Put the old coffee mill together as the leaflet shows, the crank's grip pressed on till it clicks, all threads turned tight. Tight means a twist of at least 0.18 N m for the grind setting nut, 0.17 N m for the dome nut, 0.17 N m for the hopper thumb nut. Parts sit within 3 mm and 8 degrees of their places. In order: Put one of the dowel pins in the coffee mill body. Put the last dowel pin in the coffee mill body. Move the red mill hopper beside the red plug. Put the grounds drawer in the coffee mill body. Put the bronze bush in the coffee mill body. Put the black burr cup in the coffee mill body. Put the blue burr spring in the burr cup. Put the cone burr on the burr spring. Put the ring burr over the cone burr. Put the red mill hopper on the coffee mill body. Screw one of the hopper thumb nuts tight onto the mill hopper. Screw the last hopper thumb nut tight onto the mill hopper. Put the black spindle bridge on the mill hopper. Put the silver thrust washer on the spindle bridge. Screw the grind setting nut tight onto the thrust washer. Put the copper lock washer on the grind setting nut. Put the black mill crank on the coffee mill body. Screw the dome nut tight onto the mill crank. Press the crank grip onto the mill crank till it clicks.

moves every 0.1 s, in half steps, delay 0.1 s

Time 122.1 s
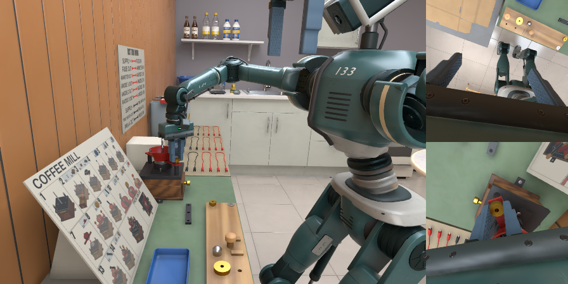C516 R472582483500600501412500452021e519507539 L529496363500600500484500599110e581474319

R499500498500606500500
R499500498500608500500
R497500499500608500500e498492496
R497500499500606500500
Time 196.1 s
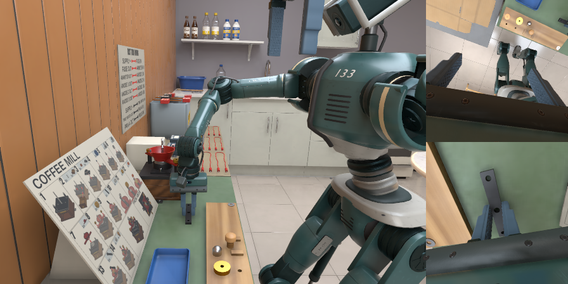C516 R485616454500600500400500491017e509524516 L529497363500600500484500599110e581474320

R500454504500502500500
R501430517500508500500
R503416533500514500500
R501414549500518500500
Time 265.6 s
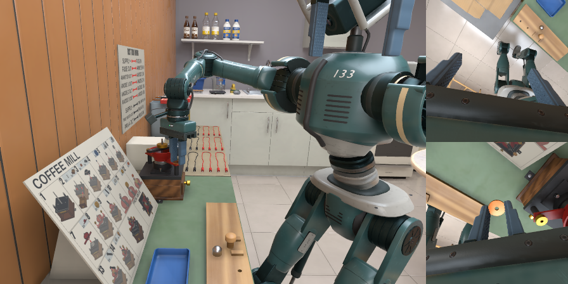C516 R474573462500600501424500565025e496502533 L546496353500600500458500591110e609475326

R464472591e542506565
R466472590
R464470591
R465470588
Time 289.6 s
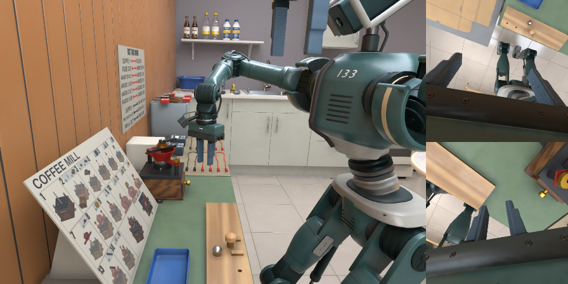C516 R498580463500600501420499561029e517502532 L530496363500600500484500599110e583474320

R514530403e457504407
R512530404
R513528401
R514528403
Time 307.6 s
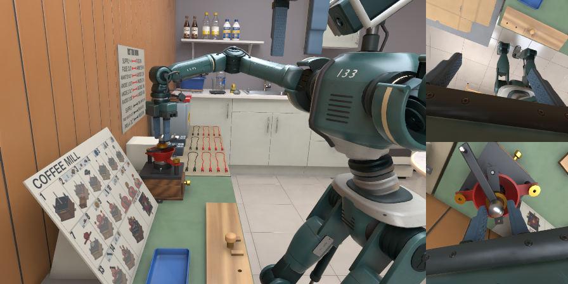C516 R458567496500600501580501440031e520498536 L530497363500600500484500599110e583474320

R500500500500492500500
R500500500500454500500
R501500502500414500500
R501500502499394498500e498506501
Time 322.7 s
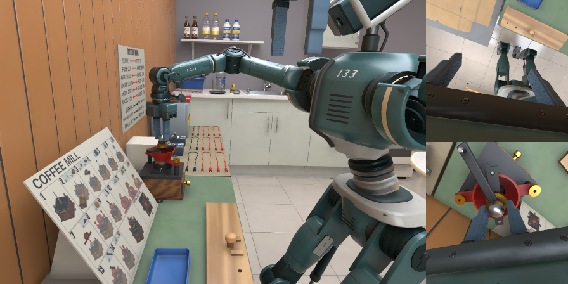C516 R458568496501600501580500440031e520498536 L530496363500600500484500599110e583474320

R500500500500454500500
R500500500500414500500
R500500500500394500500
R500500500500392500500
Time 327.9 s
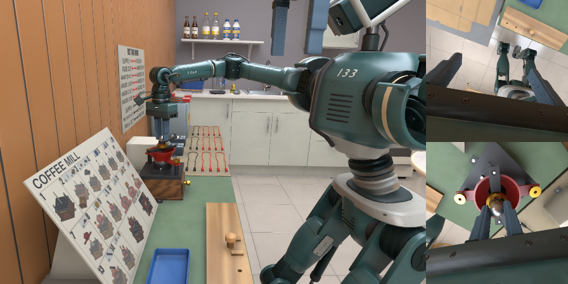C516 R458568497500600501432499573023e520504538 L530496363500600500484500599110e583474320

R498500496501610502500
R498500496501610502500
R499500498501610502500e501490497
R499500498500610500500
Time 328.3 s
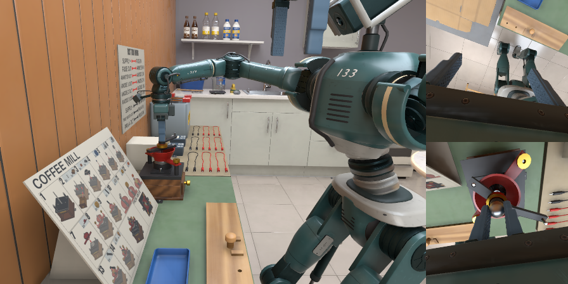C516 R458568497500600502507498600023e520503538 L530496363500600500484500599110e583474320

R499500498500610500500
R499500498501608502500
R499500498501608502500e500486496
R499500498500608500500
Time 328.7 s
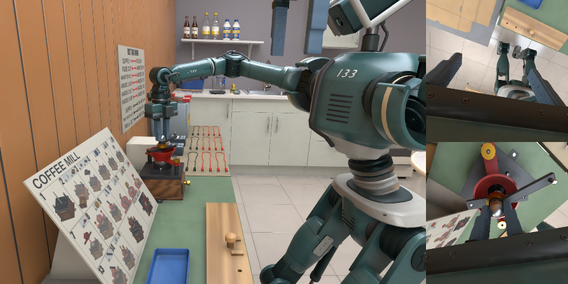C516 R458568496500600502584499554023e520501537 L530496363500600500484500599110e583474320

R499500498500608500500
R499500498500610500500
R500500500500464500500
hold
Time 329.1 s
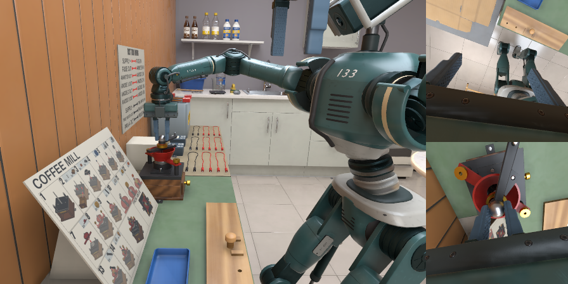C516 R458568496501600502598499521024e520500537 L530496363500600500484500599110e583474320

hold
hold
hold
R499500503500514500500
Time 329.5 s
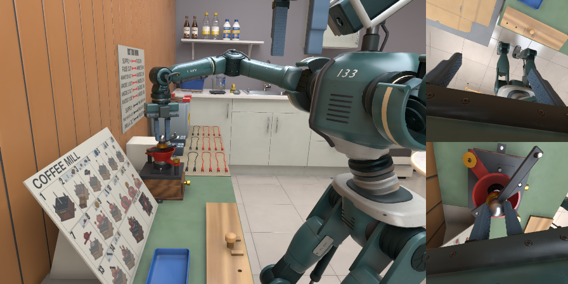C516 R458568496500600502591499542023e520501537 L530496363500600500484500599110e583474320

R499500503500530500500
R499500503500538500500
R498500501500536500500
R500500500500496500500
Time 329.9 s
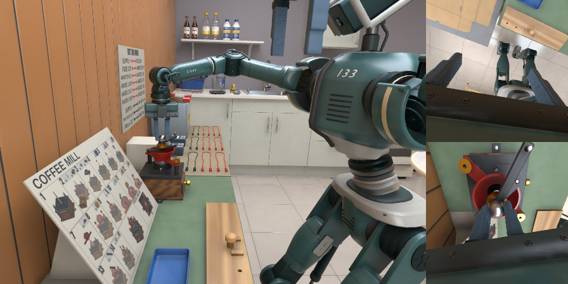C516 R458568496501600501598499520023e520501537 L530496363500600500484500599110e583474320

hold
hold
hold
hold
R500500500500546500500
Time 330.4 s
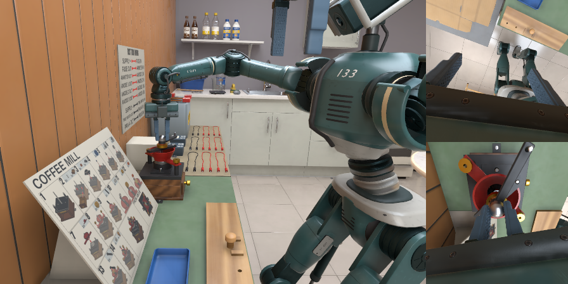C516 R458568496501600501597499524023e520501537 L530496363500600500484500599110e583474320

R500500500500590500500
R500500500500608500500
R500500500500602500500
R499500498500566500500
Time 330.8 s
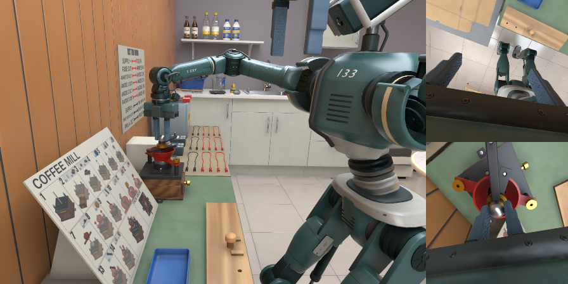C516 R458568496500600501588500453023e520500537 L530496363500600500484500599110e583474320

R500500500500524500500
hold
hold
R500500500499502498510
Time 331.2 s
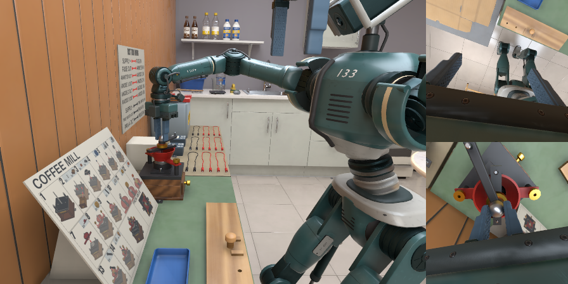C516 R458568496500600501586500449023e520500537 L530496363500600500484500599110e583474320

hold
R500500500500500500500
hold
R500500500500492500500
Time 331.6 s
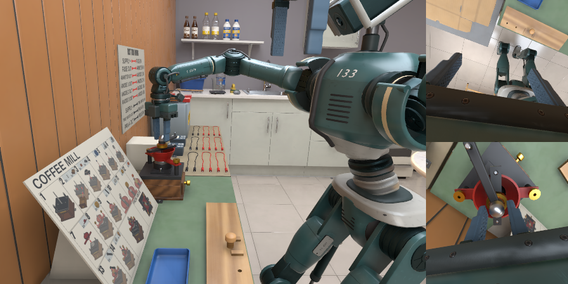C516 R458568496501600501586500448033e520500537 L530496363500600500484500599110e583474320

R500500500500456500500e499496498
R500500500500416500500
R499500498500396500500
R500502500500392500500
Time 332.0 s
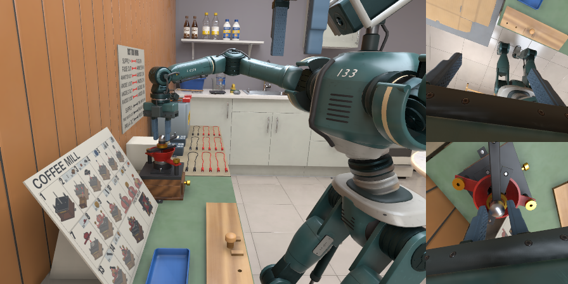C516 R458568496501600501600499509033e520500537 L530496363500600500484500599110e583474320

R500500500498394501500
R500500500498394501500
R500500500500392500500e500502500
R500500500500392500500
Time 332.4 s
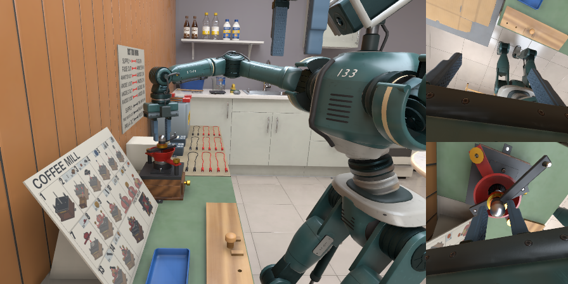C516 R458568496500600501562499579033e520502538 L530497363500600500484500599110e583474320

R500498500500392500500
R501496502500402500500
R500474500500438500500
R501448497
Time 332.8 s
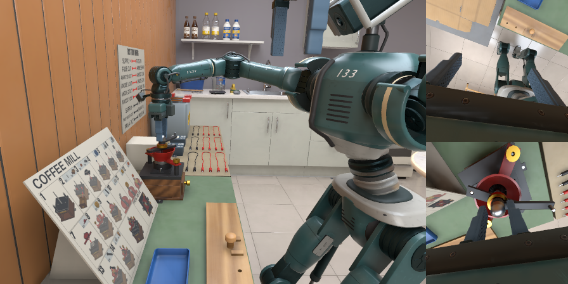C516 R458564496501600501509499600033e520503538 L530496363500600500484500599110e583474320

R504430488500496500500
R510428478500496500500
R518446460500490500500e502470488
R526470442500486500503e494476481
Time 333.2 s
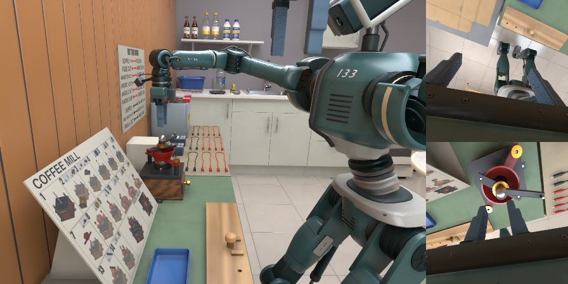C516 R461551490500600501503499600033e520497536 L530496363500600500484500599110e583474320

R533498423500482500500e488488477
R537518411500480500500
R540534408500480500500
R539544412499480498500
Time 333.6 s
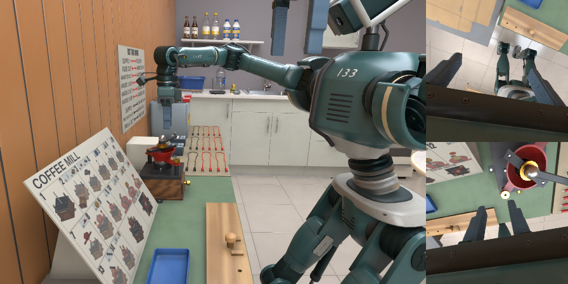C516 R469556471500600501488499599036e517495530 L530496363500600500484500599110e583474320

R538550415499480498500
R540552414498480501500
R543552417498480501500
R547552420500480500503e479514450
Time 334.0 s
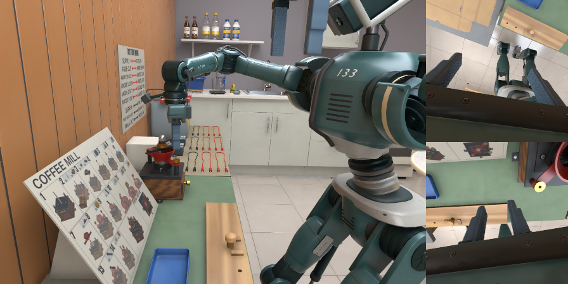C516 R479567452500600501473499596036e512499521 L530496363500600500484500599110e583474320

R550552423500480500500e481510445
R554552426498480501500
R556552427498480501500
R560552430500480500500
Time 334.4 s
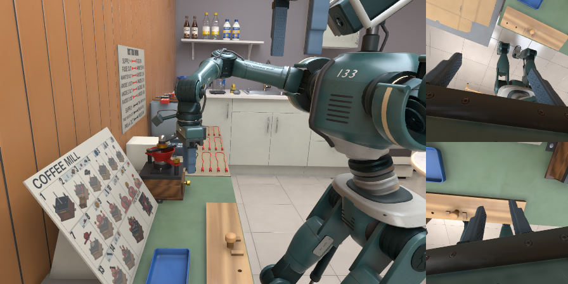C516 R489577438500600501460499592039e508503508 L530496363500600500484500599110e583474320

R560552432500480500500
R562552431500480500500
R562552431498480501500
R563552433498480501503
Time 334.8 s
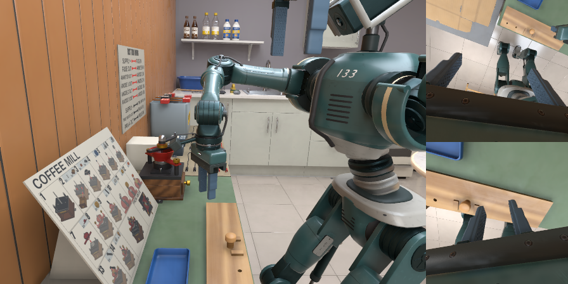C516 R503589423499600501447499585039e506509494 L530496363500600500484500599110e583474320

R560550436500480500500
R553548441500484500500
R537540459499488498500
R521532478
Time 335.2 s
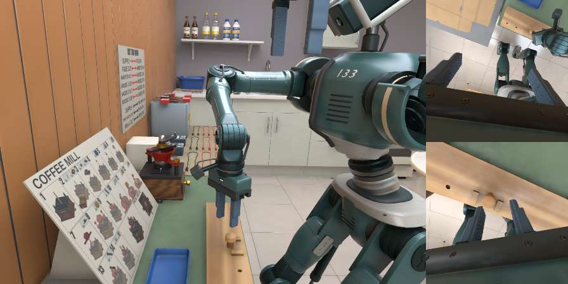C516 R515600410500600501436500577042e507516480 L530496363500600500484500599110e583474320

R508518492498498501500
hold
hold
hold
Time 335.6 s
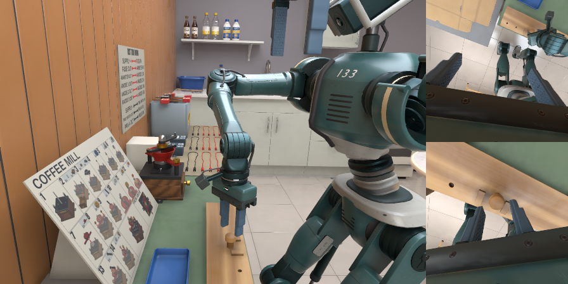C516 R516601409500600500436500577042e508517479 L530496363500600500484500599110e583474320

R497516499
R497532499
R500532500
R500524500
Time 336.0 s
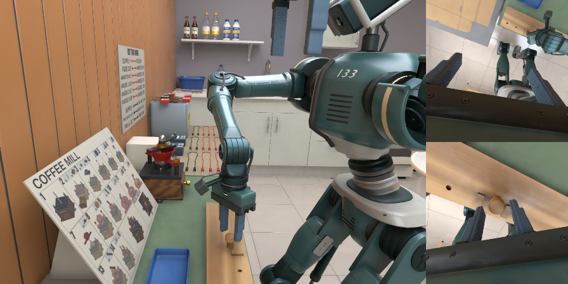C516 R516606409500600500436500577042e508520478 L530496363500600500484500599110e583474320

hold
R500504500
hold
R500500500500500500460
R500500500500500500460
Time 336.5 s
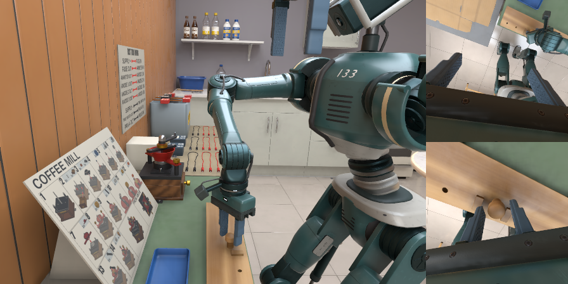C516 R516608409500600500436500577042e508521478 L530496363500600500484500599110e583474320

R500500500500500500461
hold
hold
hold
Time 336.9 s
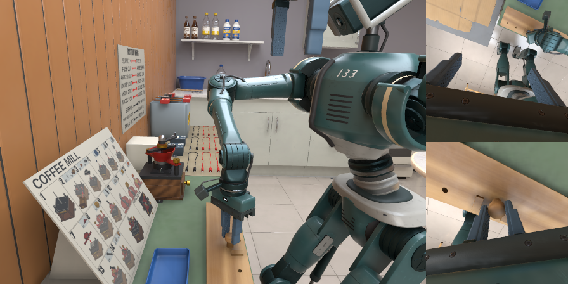C516 R516608409500600500436500577026e508521478 L530496363500600500484500599110e583474320

R499486503
R498464505
R491444521
R482432544e492450549
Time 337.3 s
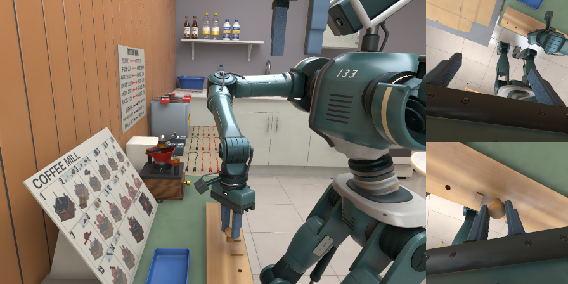C516 R515601411499600500436500577026e507517481 L530496363500600500484500599110e583474320

R474432563e493448568
R469440576e498454579
R465448584
R463454587
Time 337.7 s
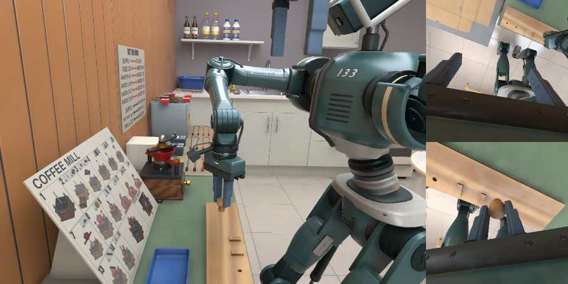C516 R507586429499600500436500577026e507506499 L530497363500600500484500599110e583474320

R462460592
R460466592502500499500
R460468592
R460468592
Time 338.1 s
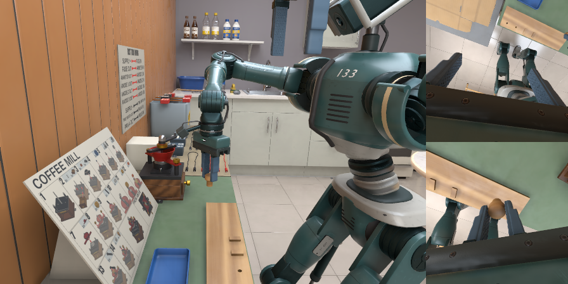C516 R498578450500600500436500577026e511502519 L530496363500600500484500599110e583474320

R461468594
R462468592e538486571
R462468592
R460468592
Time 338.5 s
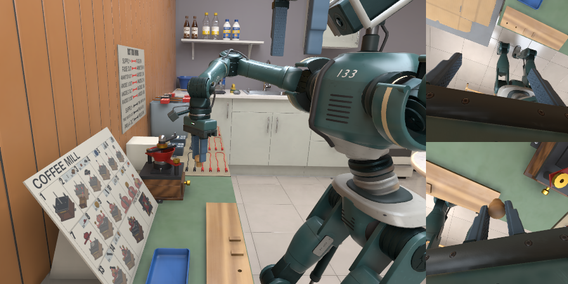C516 R490572468500600500436500577026e519500536 L530497363500600500484500599110e583475320

R460468592
R460468592
R461468594
R462468592e534496536
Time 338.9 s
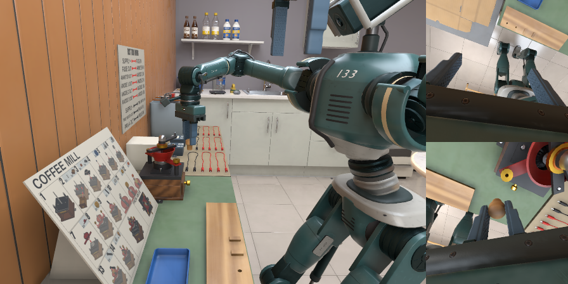C516 R481565488500600501436500577026e528501547 L530496363500600500484500599110e583475320

R460468592
R460468592
R463472589
R467474581
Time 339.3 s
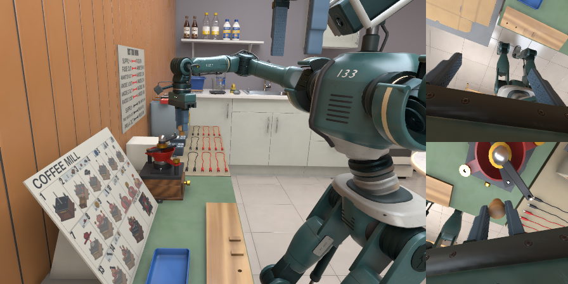C516 R472558510500600501436500577026e533501553 L530496363500600500484500599110e583474320

R472484564
R482500540
R491508519
hold
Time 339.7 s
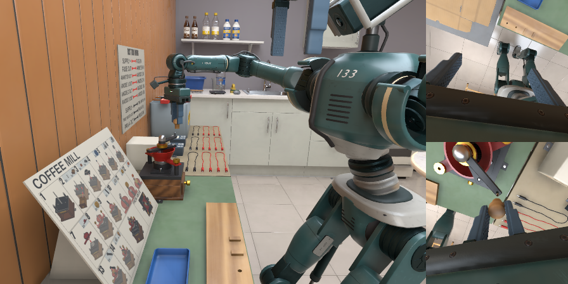C516 R468557518500600501436499577026e535502554 L530496363500600500484500599110e583474320

R500500500
hold
hold
R500502500
R497504497
